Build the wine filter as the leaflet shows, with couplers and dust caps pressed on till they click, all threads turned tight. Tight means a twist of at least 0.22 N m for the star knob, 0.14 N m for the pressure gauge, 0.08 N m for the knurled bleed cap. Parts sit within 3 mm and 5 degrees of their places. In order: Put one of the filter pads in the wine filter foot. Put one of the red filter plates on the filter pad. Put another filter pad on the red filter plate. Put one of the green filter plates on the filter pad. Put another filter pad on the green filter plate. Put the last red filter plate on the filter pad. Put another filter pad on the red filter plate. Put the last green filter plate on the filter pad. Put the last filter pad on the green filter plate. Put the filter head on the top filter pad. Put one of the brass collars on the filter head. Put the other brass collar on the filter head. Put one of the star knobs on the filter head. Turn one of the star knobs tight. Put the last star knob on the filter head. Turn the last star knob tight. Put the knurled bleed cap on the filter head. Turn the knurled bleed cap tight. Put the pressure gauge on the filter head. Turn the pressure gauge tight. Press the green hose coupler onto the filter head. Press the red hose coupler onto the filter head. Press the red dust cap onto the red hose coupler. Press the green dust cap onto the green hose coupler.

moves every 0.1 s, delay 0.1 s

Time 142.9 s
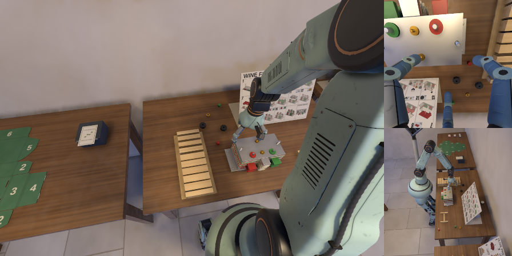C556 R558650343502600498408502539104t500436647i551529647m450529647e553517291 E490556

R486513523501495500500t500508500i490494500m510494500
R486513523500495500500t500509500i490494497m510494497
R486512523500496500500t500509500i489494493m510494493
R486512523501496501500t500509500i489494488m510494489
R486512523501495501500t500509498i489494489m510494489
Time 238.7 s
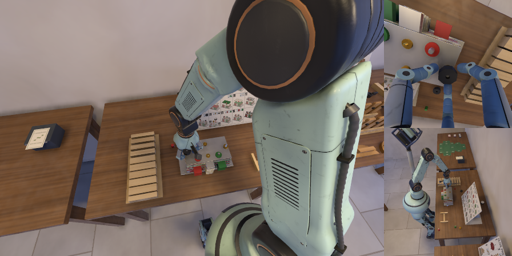C556 R496655323499600500400499491043t500471646i525515646m474515646e526519288 E490556

R500500500500442499500
R500500500500442500500t500504500i496498500m504498500
R500500500500443500500
R500500500501447500500t500504500i496498500
R500500500501466500500t500504500i496498500m504498500
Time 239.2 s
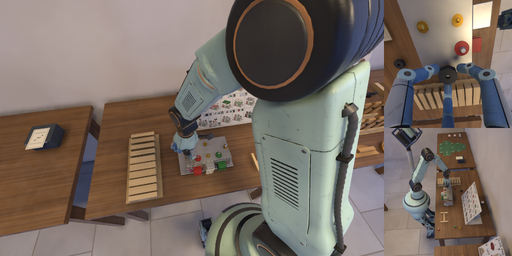C556 R496655323500600499462499408037t500474646i523513646m477513646e526519288 E490556

R500500500500487500500t500501500i497498499
R500500500t500507498i491494496m508495497
Rt500511495i486491493m513493493
R500500500500505500500i488492494m512494494
R500500500500525500500m511494495
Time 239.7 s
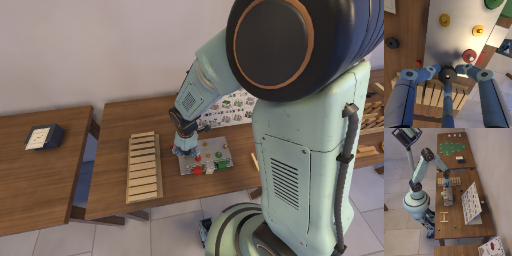C556 R496655323500600499492499400031t500476646i520512646m480511646e526519288 E490556

R500499500500546500500t500509496
R500499500500555500500i488494495m510493495
R500499500500557500500t500510496i486493494m512491494
R500499500500558500500t500512495i484492492m513490493
R500499500500558501500t500514494i482491491m515489491
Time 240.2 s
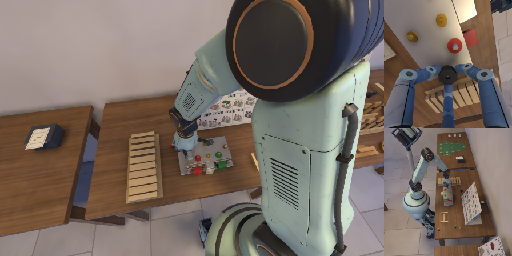C556 R496656323500600500423500437031t500476646i521512646m480512646e526519288 E490556

R500499500500558501500
R500499500500558500500
R500499500499558500500
R500499500500558501500
R500499500500557500500
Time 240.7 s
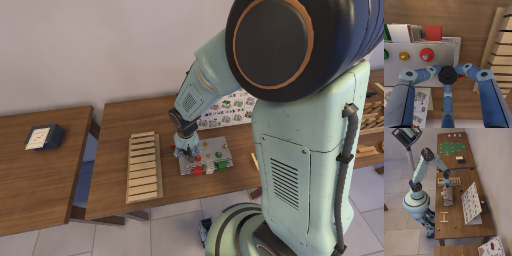C556 R496656323500600500409500541030t500476646i520512646m480511646e526519288 E490556

R500499500500558500500
R500499500500558500500
R500499500500559501500
R500499500500558501500
R500499500500557500500
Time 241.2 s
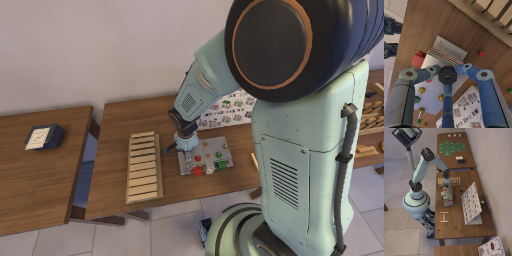C556 R496656323500600500495500600030t500476646i520512646m480511645e526519288 E490556

R500499500500558500500
R500499500500557500500
R500499500500558500500
R500499500500557501500
R500499500500559501500
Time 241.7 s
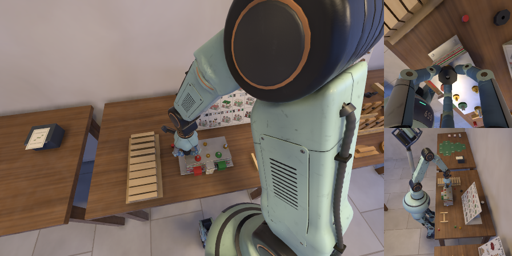C556 R496656323501600500586499551030t500476646i520512646m480511645e525519288 E490556

R500499500500558500500t500510496i487493494m512492494
R500499500500558500500t500503499i495498499m504497499
R500499499500550500500t500499500i501501500m499500500
R500499500500510500500t500497500i502501500m497501500
R500500500500465500500t500497500i502502500
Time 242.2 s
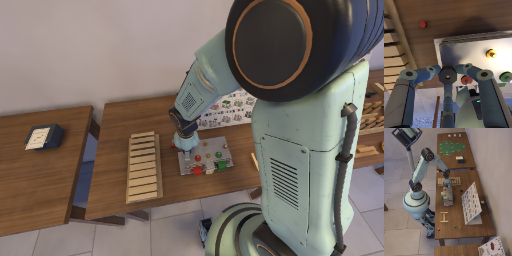C556 R496656323500600500586500449033t500475646i521512647m479512646e526519288 E490556

R500500500500446500500
R500500499500442499500i501501500m499501500
R500500500500443499500
R500500500500443500500i501501500
R500500500500443500500t500499500i502501500m499501500
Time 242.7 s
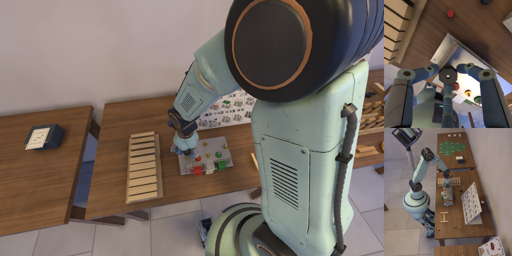C556 R496656323501600500593499537038t500472646i523514646m476513646e525519288 E490556

R500500500500443500500
R500500500500442500500t500498500m499501500
R500500500500441500500i501500500
R500500500500441500500
R500500500500443500500m499500500
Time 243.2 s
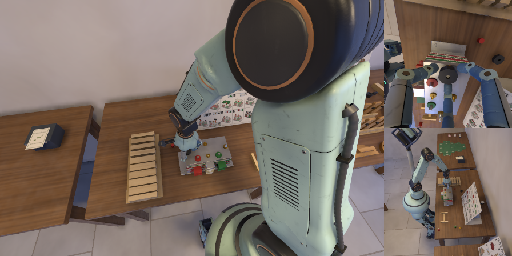C556 R496656323500600500509500600042t500471646i525515646m475514646e526519288 E490556

R500500500500443500500m499500501
R500500500500442500500
R500500500500443500500
R500500500500443500500
R500500500501442500500
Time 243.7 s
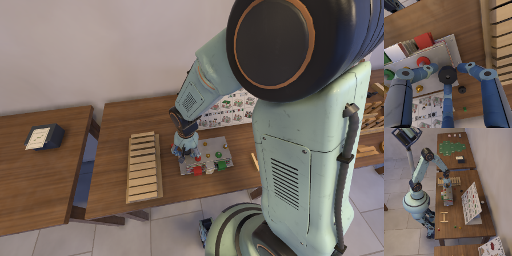C556 R496656323499600500416500554043t500470646i525515647m474515647e526519288 E490556

R500500500501442499500
R500500500500443499500
R500500501500442500500
R500500501500443500500
R500500500500441500500t500504501i496498500m505497500
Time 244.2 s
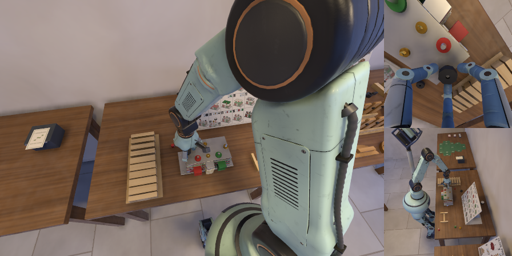C556 R496656323500600499413499450043t500470646i525515647m474515647e526519288 E490556

R500500499500442500500
R500500500501446500500t500504500i496498500m505497499
R500500500501466500500t500503500i498499500m501500500
Rt500505498i494497498m507497497
R500500500500498500500t500510496i488492494m514493494
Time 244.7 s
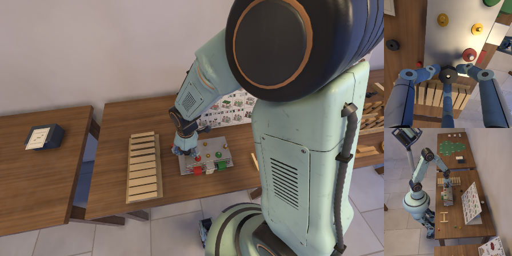C556 R496656323500600500491499400035t500475647i522513647m478512647e526519288 E490556

Rt500510496i487492494m515492493
hold
R501499500500504500500t500512495i484490492m518491491
R501499500500525500500t500520490i475485485m527486484
R500500500500547500500t500525486i469482478m533482477
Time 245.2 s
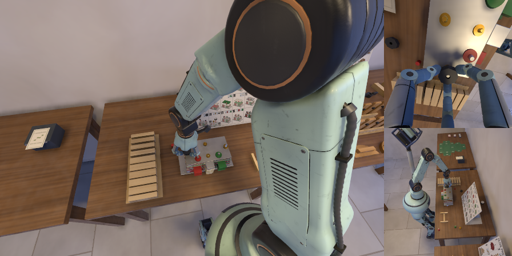C556 R496656323500600499490499400031t500477646i520512646m479511646e526519288 E490556

R501500500500556500500t500528484i465480474m535480473
R501499500499558500500t500530482i462479471m537479471
R501499499499558500500
R501499499500558500500
R501499499500559500500i462480471
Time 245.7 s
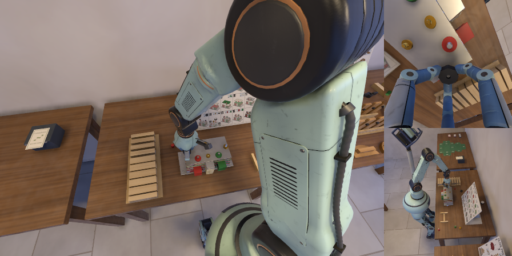C556 R496656324500600499411500454029t500478645i521511646m481510646e526519288 E490556

R500499498500559500500
R500499498500558500500
R500499498500559501500
R499499498500559501500t500529483m534478472
R499499498500556500500i460483471m533477472
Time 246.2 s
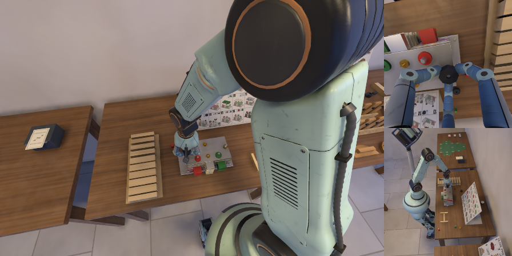C556 R496656324500600500419500558029t500478645i522510646m483512645e526519288 E490556

R498499499500542500500
R499500500500482500500i459485471m531475473
hold
Ri460481470m534478472
Ri464478471m538484472
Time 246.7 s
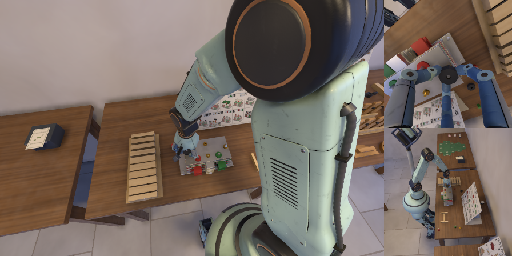C556 R496656324500600500437500578028t500478645i518514645m479506645e526519288 E490556

hold
R500499501500505500500
R500499501500513500500m539486472
R500499501500520500500
R499499500500522501500
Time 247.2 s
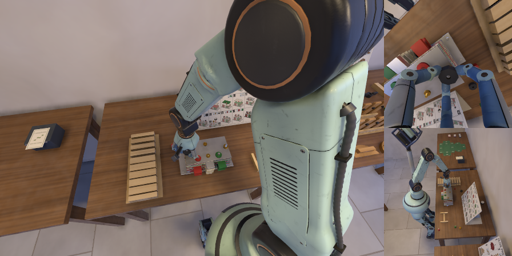C556 R496656324500600500444500583028t500478645i520512645m480507645e526519288 E490556

R499498500500523501500
R498498500500523500500m534480473
R497498500500520500500i457485470m531478473
R499500500500496500500
Rt501528483i455488470m529476474
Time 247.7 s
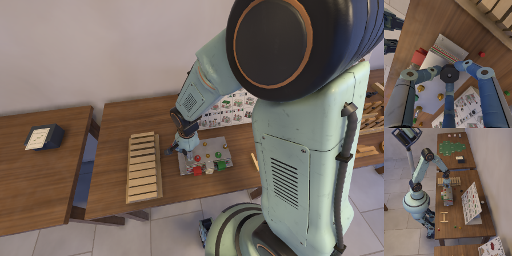C556 R497656323500600500481500598029t500478645i526507646m486513645e525519288 E490556

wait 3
Rt501522489i465485478m525482482
Rt500508497i486496495m509493495
Rt500499500i501500500m499500500
Rt500497500i502502500m498501500
Rt500496500i503502500m497502500
Ri502502500
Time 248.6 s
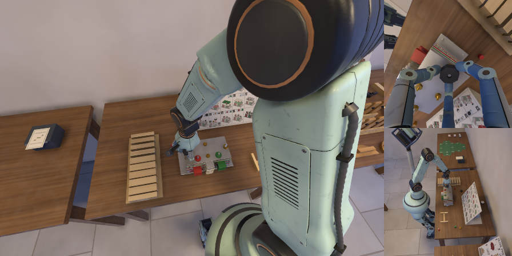C556 R497656324500600500471500596033t500476645i527510646m482512646e526519288 E490556

Ri501501500m498501500
Ri500501500m496502500
R500498500t500497500i500503500m494502500
R500488500t500496501i500504500m494502501
R500478503500499500500t500496501i500503500
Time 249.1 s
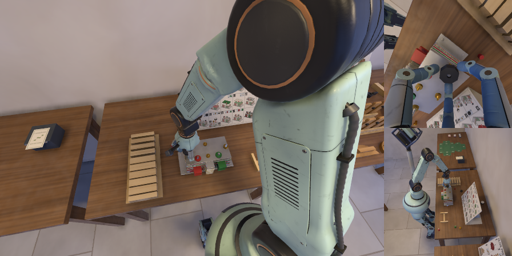C556 R497655323500600500471500596042t500472645i528513646m476515646e526519288 E490556

R498479517500495500500i500502500m497501501
R496486532500490500500
R493499541500487500500
R491509545500485500500
R490517544500484499500
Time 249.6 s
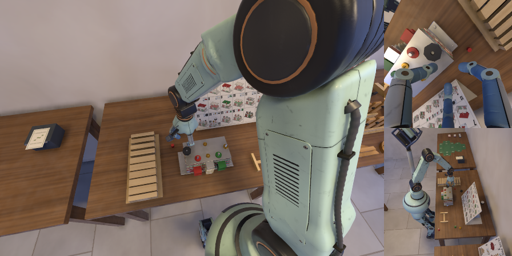C556 R494649338500600499456500590047t500469646i528515646m473516647e528519289 E490556

R489523541501485500500
R488528538501486500500
R488531537501486500500
R488532534501487500500
R489532531501489500500
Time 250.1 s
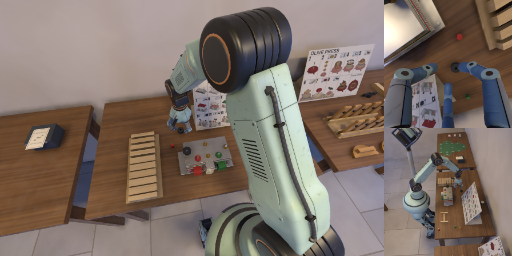C556 R488663360500600499433501574047t500469646i528516646m473516647e520535307 E490556

R492527524501491500500
R495522517501492500500
R498512508501495501500
hold
R500500500501500500500
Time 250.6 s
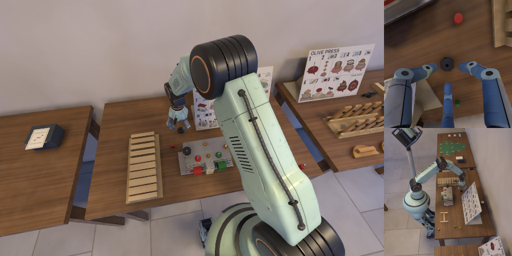C556 R485674369500600499423500564047t500469646i528516646m473516647e516549317 E490556

hold
hold
hold
R501509499
R501517499
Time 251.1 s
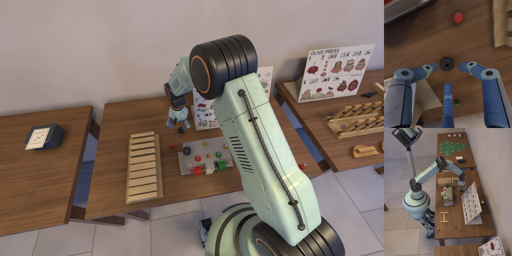C556 R485674369500600500423500564047t500469646i528516646m473516647e515549317 E490556

R501519500
R501517500500499501500
R501515499
R500513500
R499508500
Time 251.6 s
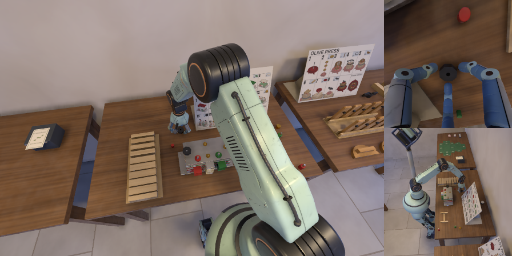C556 R485684369499600500423500563047t500469646i528516646m473516647e514555320 E490556

hold
hold
Rt500504500i495498500m505497500
Ri491495500
Rt500504500i496498500
Rt500504500i496498500m505497500
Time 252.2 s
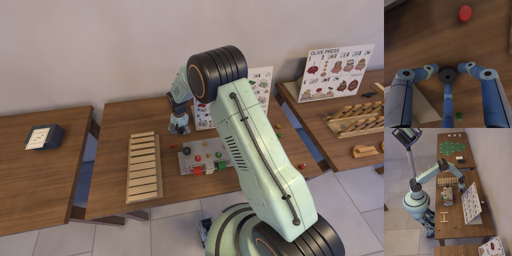C556 R485685369499600500423500563040t500472646i524514646m476514647e514556320 E490556

Rt500504500i497499500
Rt500504500
Rt500504498i493496497m507496496
Rt500510496i486492493m515491492
Rt500514494i481489490m520488489
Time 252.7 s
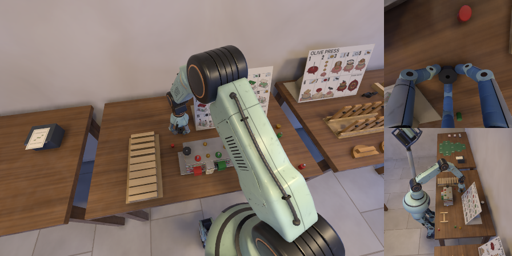C556 R485685369499600500423500563032t500475646i521512646m479512647e514556320 E490556

Rm518489490
Ri483491491
hold
Rm518490491
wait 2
R508487497
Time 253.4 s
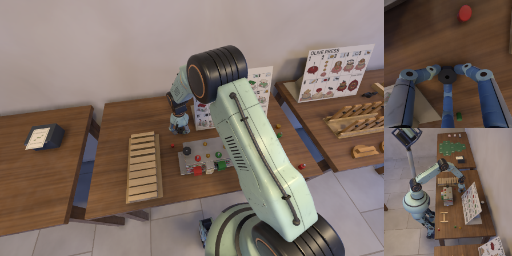C556 R485685369499600500423500563030t500476646i520510646m480511646e514556320 E490556

R517473493
R526466487
R532465484
R536464482
R536465481
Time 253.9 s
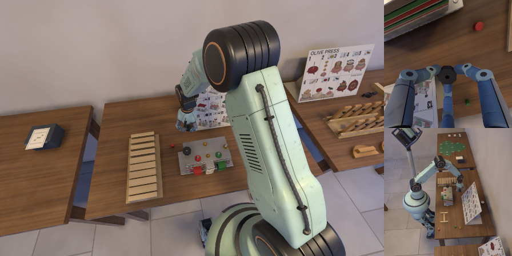C556 R498670363499600500423499563030t500476646i520510646m480512646e522542314 E490556

R535468480
R536468478
R537470476
R537473474
R537476471
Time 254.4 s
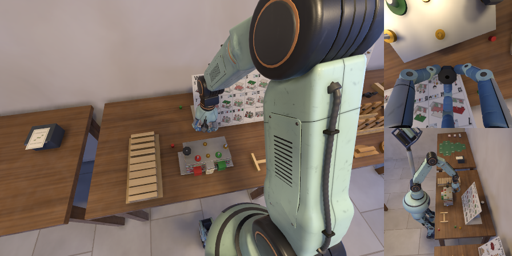C556 R518652351499600501423499563030t500476646i520510646m480512646e535524300 E490556

R536480469t500514494i483492492
R534486469
R530493472
R524500477
R516504483
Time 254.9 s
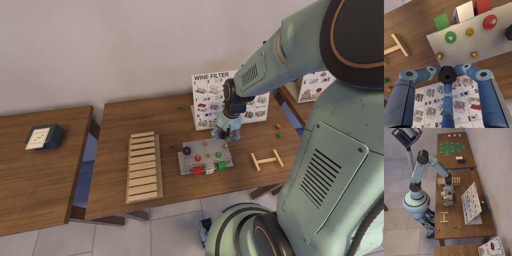C556 R536644335499600500423499563030t500476646i520511646m480512646e545513283 E490556

R507503492
R502501498
hold
hold
R500501500500500499500
R500504499
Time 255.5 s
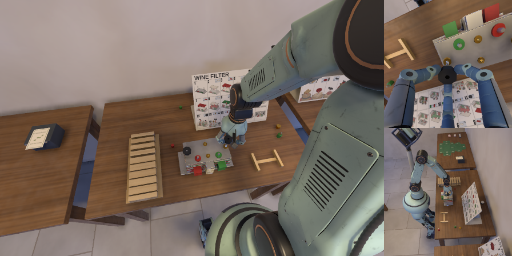C556 R539645332499600500423499564030t500476646i520511646m480512646e547512281 E490556

R500505499
R499505499
R499506499
R500506499
R500505499500500499500
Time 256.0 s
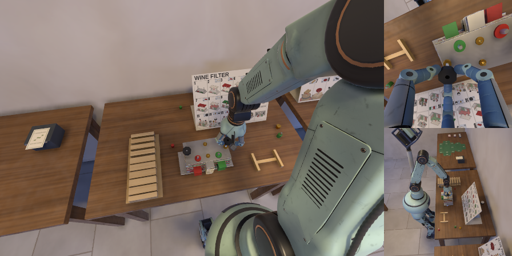C556 R539648331500600500423500563030t500476646i520511646m480512646e546513283 E490556

R500505499
R500505500
R500504501
R500503501
R500502501i482493491m517489491
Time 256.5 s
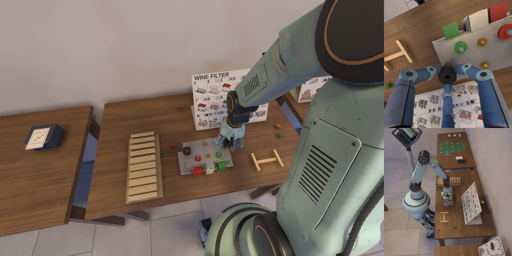C556 R539651331501600500423501563030t500476646i520511646m480512646e546514286 E490556

R500501501
R500501502
hold
R500502501
R500504501
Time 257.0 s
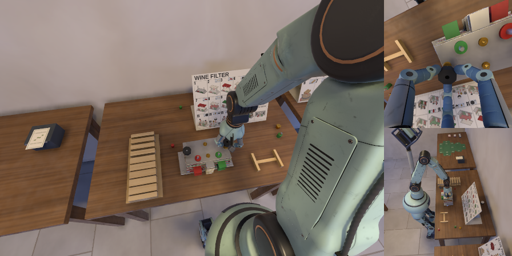C556 R539652331501600500423501563030t500476646i519511646m480511646e546515287 E490556

R500505501
R500505500
R500506500
R500506501t500514493i483492492m518490491
R500505501
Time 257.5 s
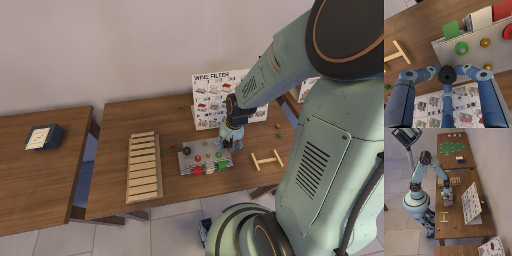C556 R539654331501600500423501563030t500476646i519511646m479511646e545516289 E490556

R500500500
hold
R500500501
hold
hold
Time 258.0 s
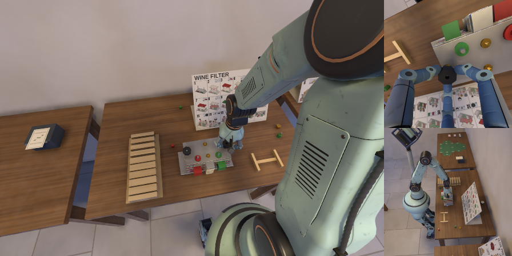C556 R539654331501600500423501564030t500476645i519511646m479511646e545516289 E490556

hold
R501500501500523500500
R501500501500545500500
R501501501500552501500
R501501501500553501500
R501501500499553500500
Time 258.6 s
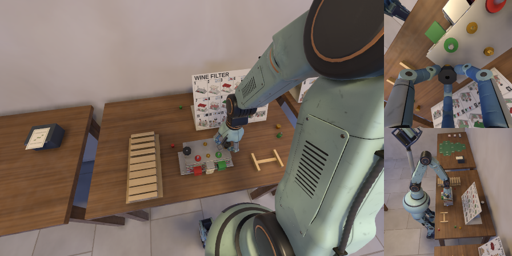C556 R539654331500600500466500594030t500476645i520511646m480512646e545516289 E490556

R501501500499554500500
R501501500500554500500
R501501500500553500500
R501501499500553501500
R501501499500553501500
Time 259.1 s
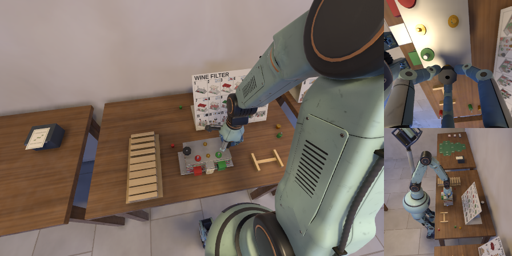C556 R539654331500600499561501579030t500476645i520511646m480512646e546516290 E490556

R501501499500554500500
R500501499500553500500
R500501499500554500500
R500501499499553501500
R500501499499554501500
